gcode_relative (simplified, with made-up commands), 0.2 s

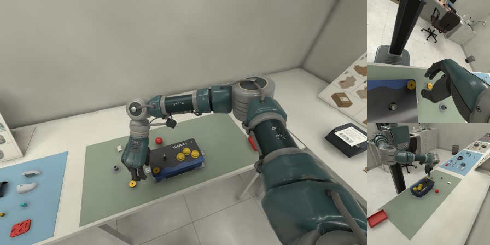R 431 7 87, 0 0 -100, -85 53 0, 34, tips 15 22 124, 24 71 125, 7 71 125, -10 40 66, -21 39 60. Base. Head -20 46. Camera 130 -30 607, 65 -24 -72, -34 -94 0

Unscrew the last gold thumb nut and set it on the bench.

G91 G1 X-0.4 Y-11.6 Z0.0 A-0.2 B-0.2 C-21.5 S33.3
